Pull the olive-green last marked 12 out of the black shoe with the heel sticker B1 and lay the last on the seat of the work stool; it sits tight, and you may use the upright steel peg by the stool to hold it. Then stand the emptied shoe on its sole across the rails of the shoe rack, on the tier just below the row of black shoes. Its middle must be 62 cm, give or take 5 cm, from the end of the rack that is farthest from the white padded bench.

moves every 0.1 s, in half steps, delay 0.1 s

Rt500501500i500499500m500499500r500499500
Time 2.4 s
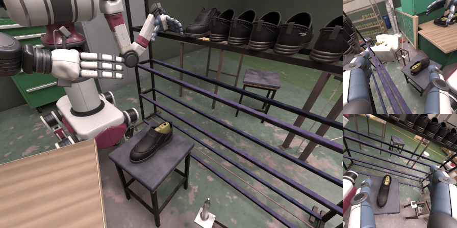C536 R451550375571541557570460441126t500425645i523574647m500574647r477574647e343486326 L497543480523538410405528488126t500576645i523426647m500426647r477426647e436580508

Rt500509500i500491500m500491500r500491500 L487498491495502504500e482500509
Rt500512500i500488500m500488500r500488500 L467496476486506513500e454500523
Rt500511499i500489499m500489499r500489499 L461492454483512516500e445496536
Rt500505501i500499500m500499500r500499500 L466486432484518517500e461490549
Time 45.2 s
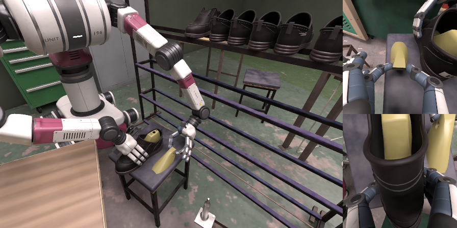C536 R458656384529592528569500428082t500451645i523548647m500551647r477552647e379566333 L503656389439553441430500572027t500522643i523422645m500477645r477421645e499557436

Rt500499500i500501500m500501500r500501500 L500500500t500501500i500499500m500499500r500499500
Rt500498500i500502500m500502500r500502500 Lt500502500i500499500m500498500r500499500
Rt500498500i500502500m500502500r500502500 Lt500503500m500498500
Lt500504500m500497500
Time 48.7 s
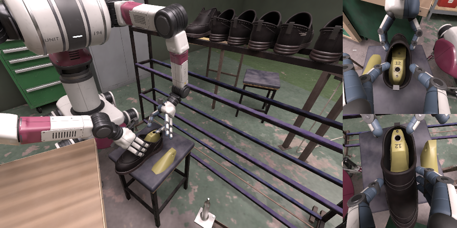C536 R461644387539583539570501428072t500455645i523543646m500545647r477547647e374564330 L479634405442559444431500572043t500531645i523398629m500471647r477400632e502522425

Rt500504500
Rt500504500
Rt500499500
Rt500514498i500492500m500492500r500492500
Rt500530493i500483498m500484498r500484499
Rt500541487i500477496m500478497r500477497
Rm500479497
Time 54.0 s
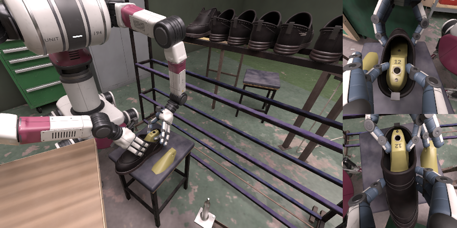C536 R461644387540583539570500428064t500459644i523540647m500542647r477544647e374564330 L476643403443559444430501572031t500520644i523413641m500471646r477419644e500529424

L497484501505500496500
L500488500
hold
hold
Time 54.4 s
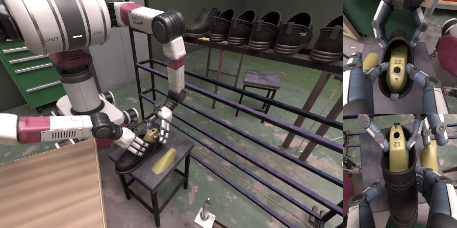C536 R461644387540583539570500428064t500459644i523540647m500542647r477544647e374564330 L476640403444562445430500572031t500520644i523413641m500471646r477422645e499526423

hold
L499488497505500496500
L497478496508500493500
L495472493509500491500
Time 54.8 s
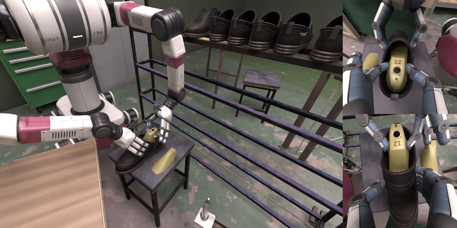C536 R461644387540583539570500428064t500459644i523540647m500542647r477544647e374564330 L475638402446565447430500572031t500520644i523413641m500471646r477422645e498522421

L494472495509500491500
L493472492508500493500
L493474492508500493500
L492478494509500491500
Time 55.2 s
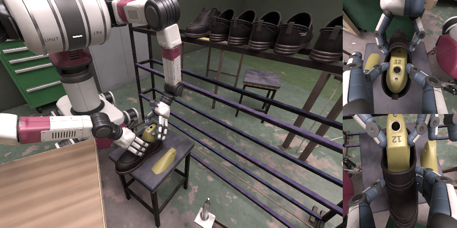C536 R461644387540583539570500428064t500459644i523540647m500542647r477544647e374564330 L474632400451573452430500572031t500520644i523413641m500471646r477422645e493512417

L492480494509500491500
L498482499508500493500
L506484505506500492500
L514486512
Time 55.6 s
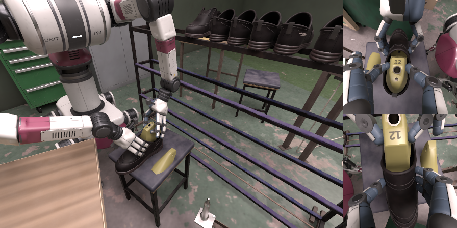C536 R461644387540583539570500428064t500459644i523540647m500542647r477544647e374564330 L474629401456578456430500571031t500520644i523413641m500471646r477422645e488505415

L517488516
L512492511
hold
hold
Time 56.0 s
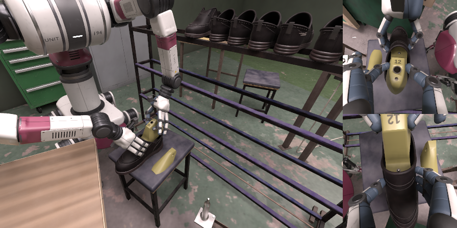C536 R461644387540583539570500428064t500459644i523540647m500542647r477544647e374564330 L476627403456579457430500571030t500520644i523413641m500472646r477422645e489504416

hold
L511494510
L521488520
L525486525
L525486525503500499500
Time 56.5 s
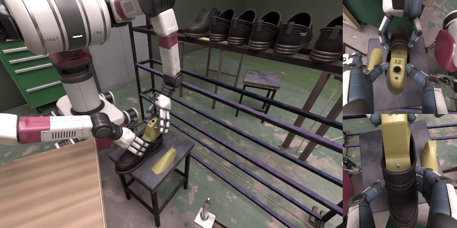C536 R461644387540583539570500428064t500459644i523540647m500542647r477544647e374564330 L479626405456578456430500571030t500520644i523413641m500472646r477422645e491503418

L524484524
L525484522
L526484523
L525484525
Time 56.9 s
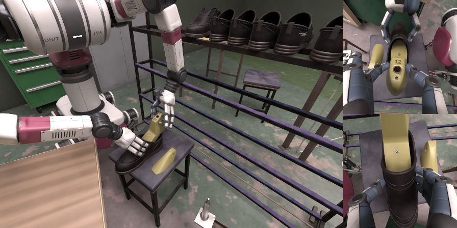C536 R461644387540583539570500428064t500459644i523540647m500542647r477544647e374564330 L485622411456579457430500571030t500520644i523413641m500472646r477422645e493500420

L524484524
L524484524501502498500
L524482524
L521478520503500499500
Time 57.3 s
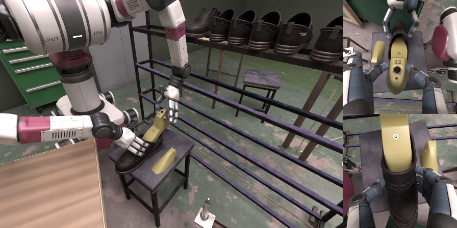C536 R461644387540583539570500428064t500459644i523540647m500542647r477544647e374564330 L489619416457580458430500572030t500520644i523413641m500472646r477422645e495498423

L518474518503500499500
L515470515504500497500
L516468513
L512466511504500497500
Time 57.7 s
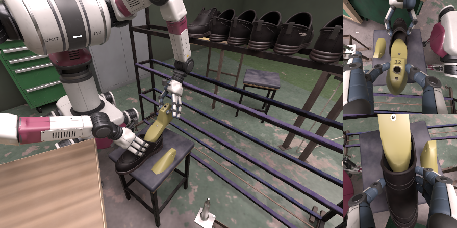C536 R461644387540583539570500428064t500459644i523540647m500542647r477544647e374564330 L493614419458581459430500572030t500520644i523413641m500472646r477422645e494492424

L512466511
L511466510502500496500
L509466509
L508464506503502499500
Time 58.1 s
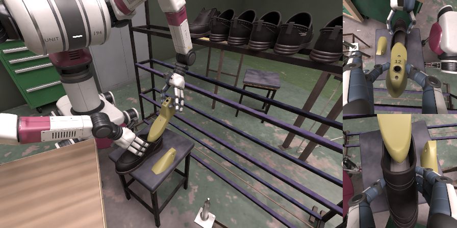C536 R461644387540583539570500428064t500459644i523540647m500542647r477544647e374564330 L495607422460583460430500571029t500519644i523413641m500472646r477422645e491486425

L507462504
L505462503501500498500
L504462505e485470508
L503464504e485470508
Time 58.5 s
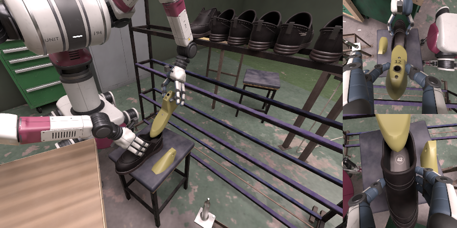C536 R461644387540583539570500428064t500459644i523540647m500542647r477544647e374564330 L497599423461584462430500572029t500519644i523413641m500473646r477422645e487479425

L504464502503500499500e482468509
L504462502e478470504
L504462505e478474502
L505464503e480476503
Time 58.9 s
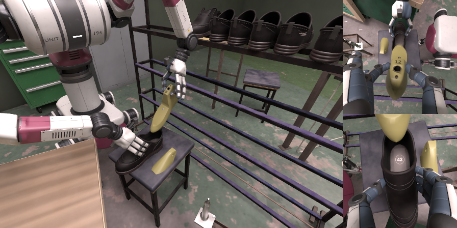C536 R461644387540583539570500428064t500459644i523540647m500542647r477544647e374564329 L497591424462585463430500571028t500519644i523413641m500473646r477422645e483473426

L502478501500500500500e486484501
Le495492502
hold
L503498499
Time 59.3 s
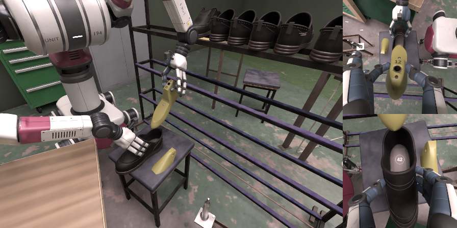C536 R461644387540583539570500428064t500459644i523540647m500542647r477544647e374564329 L498587424462585463430500571028t500519644i523413641m500473646r477422645e481471427

R497510501
R493504512t500541488i500475495r500476496
R489498526
R484496544
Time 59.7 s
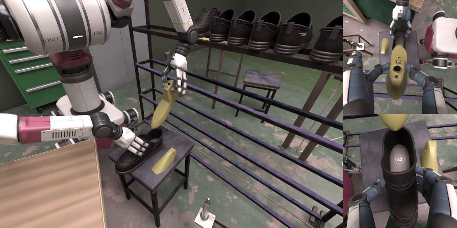C536 R460643389540583539570500428064t500459644i523540647m500542647r477544647e373564330 L498587424462585463430500571028t500519644i523413641m500473646r477422645e481471427

R483496554
R480498555e496522516
R481498553e493524517
R479498552e495524518
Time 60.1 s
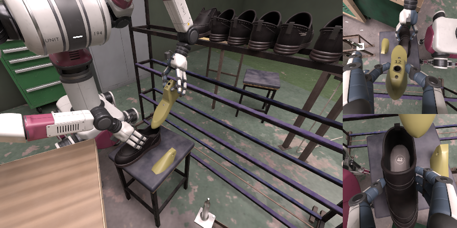C536 R457643399539583539570501428064t500459644i523540647m500542647r477544647e373569333 L498587424462585463430500571028t500519644i523413641m500473646r477422645e481471427

R481498553 L496502498
R481498553 L483512484
R480498551 L469522468
R481498549 L462526460
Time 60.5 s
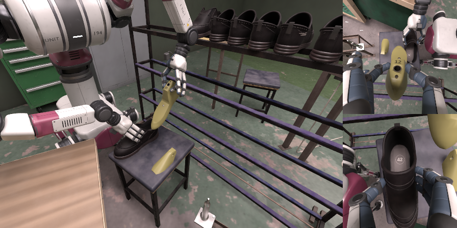C536 R453643410539583539570501428064t500459644i523540647m500541647r477544647e373574337 L495589421462585463430500571028t500519644i523413641m500473646r477422645e480472424

R483500545e497526523 L459528458
R490498528e496518516 L461530459e490512485
L461532459e506504501
R499498502 L464534461e510512498
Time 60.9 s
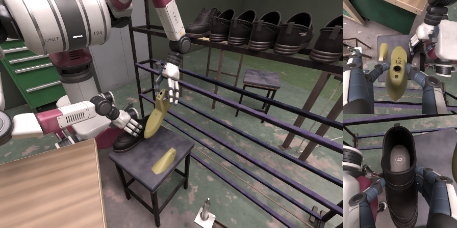C536 R450643418539583539570501428064t500459644i523540647m500541647r477544647e373577340 L487596412462585463430500572028t500519644i523413641m500473646r477422645e477475421

R499500502 L464538465e515520497
L466544466t500467482e524522501
R502496496501500498500 L470540466e518528496
L467544472497500501500
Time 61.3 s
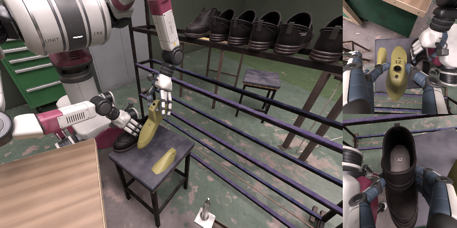C536 R450643418540583539570501428064t500459644i523540647m500541647r477544647e373577340 L478606403462585463430500571028t500519644i523413641m500473646r477422645e481480420

L467550472
R500500500 L473546474497500501500
L477542479496500503500
L486540488495500504500
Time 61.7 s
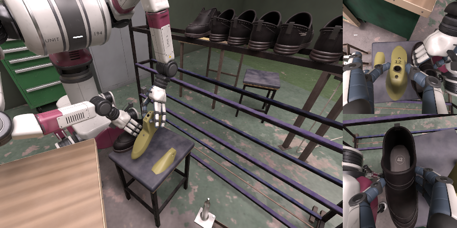C536 R450643418540583539570501428064t500459644i523540647m500541647r477544647e372577340 L473616398461584462430500572028t500519644i523413641m500473646r477422645e482490415

L499538497495500504500
L511532510495500506500
L519528519493500505500
L522530523492500507500
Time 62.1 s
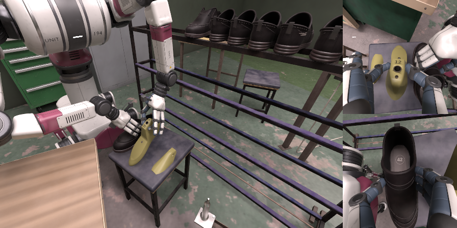C536 R450643418540583539570501428064t500459644i523540647m500541647r477544647e372577340 L473624398457581459430500572028t500519644i523413641m500473646r477422645e489499417

L522530523492500507500
R500498500 L524530524492500507500
L522532523491500509500
L522534523493498510500
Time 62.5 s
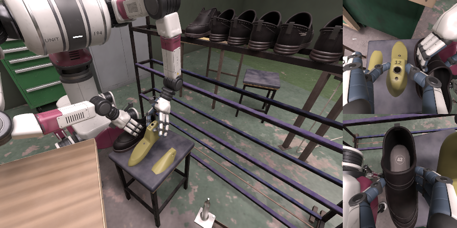C536 R450643418540583539570501428064t500459644i523540647m500541647r477544647e372577340 L478631403453575454431501572028t500519644i523413641m500473646r477422645e497510422

L523534521493498510500
L519534519491500509500
L518538518490500511500t500474485m500528483
L516536517490500511500
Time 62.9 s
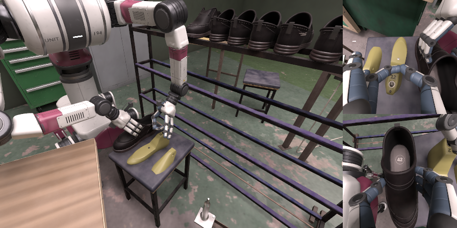C536 R450643418540583539570501428064t500459644i523540647m500541647r477544647e372577340 L482638407447568449430500572000t500507640i523413641m500497637r477422645e503522427

L513528514492500507500t500506505i500485488m500490509r500475484
Lt500504505m500492508
Lt500501503m500494506
L500500500500500500500t500498501i500494495m500500502
